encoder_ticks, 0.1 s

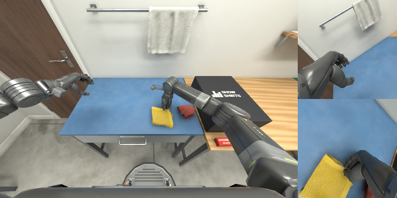R joints 61 22 -70 73 58 -86 49, 498 -109 183, -53 3 -85, 85 -5 -53, 2, tips 16 41 122, 20 57 124, 4 58 123, -12 56 122, -28 58 109. L joints 76 89 -77 125 56 -31 47, 459 312 423, 38 -24 -89, -89 15 -42, 46, tips 15 -16 125, 21 -77 126, 4 -78 126, -12 -78 122, -28 -80 110. Torso joints 341. Base. Head 0 48. Camera 76 2 773, 66 0 -75, 0 -100 0
2746,2302,1254,2877,2708,1069,2611,2,16,41,122,20,57,124,4,58,123,-12,56,122,-28,58,109,2907,3062,1170,3476,2687,1697,2585,46,15,-16,125,21,-77,126,4,-78,126,-12,-78,122,-28,-80,110,341,0,0,2048,2047,2594

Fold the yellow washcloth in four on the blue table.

2745,2304,1255,2882,2708,1068,2613,0,16,48,119,20,50,122,4,57,123,-12,56,122,-28,58,109,2907,3062,1171,3476,2687,1697,2585,46,15,-16,125,21,-78,126,4,-78,126,-12,-78,122,-28,-80,110,341,0,0,2048,2047,2594
